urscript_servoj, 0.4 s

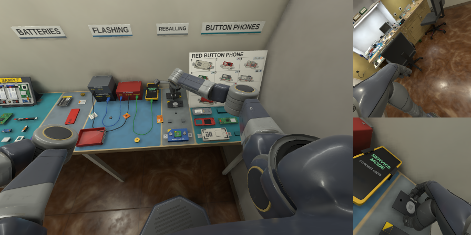R joints 22 74 -89 45 50 -52 50, 720 -211 16, 0 0 -100, 97 -23 0, 46, tips 15 16 124, 24 77 125, 6 77 125, -10 40 65, -21 39 58. L joints 9 74 48 129 -106 -96 3, 114 465 252, 2 1 -100, 77 -64 1, 96, tips 15 12 123, 21 -106 124, 4 -106 125, -13 -107 122, -28 -104 102. Torso joints 557. Base. Head -19 52. Camera 106 -24 591, 59 -20 -79, -32 -95 0
servoj([0.3870, 1.2967, -1.5609, 0.7902, 0.8748, -0.9029, 0.8699]) # right
rq_move(133) # right
set_thumb([0.015, 0.016, 0.124]) # right
set_index([0.024, 0.077, 0.125]) # right
set_middle([0.006, 0.077, 0.125]) # right
set_ring([-0.010, 0.040, 0.065]) # right
set_little([-0.021, 0.039, 0.058]) # right
servoj([0.1562, 1.2961, 0.8422, 2.2465, -1.8442, -1.6690, 0.0571]) # left
rq_move(0) # left
set_thumb([0.015, 0.012, 0.123]) # left
set_index([0.021, -0.106, 0.124]) # left
set_middle([0.004, -0.106, 0.125]) # left
set_ring([-0.013, -0.107, 0.122]) # left
set_little([-0.028, -0.104, 0.102]) # left
set_torso([0.557])
set_base([0.000, 0.000, 0.0000])
set_head([-0.3293, 0.9004])

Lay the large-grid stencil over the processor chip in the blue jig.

servoj([0.3937, 1.3074, -1.5548, 0.8042, 0.8789, -0.9176, 0.8667]) # right
rq_move(175) # right
set_thumb([0.016, 0.039, 0.120]) # right
set_index([0.023, 0.064, 0.124]) # right
set_middle([0.006, 0.065, 0.122]) # right
set_ring([-0.010, 0.040, 0.061]) # right
set_little([-0.020, 0.039, 0.055]) # right
set_base([0.000, 0.000, 0.0002])
set_head([-0.3273, 0.9007])
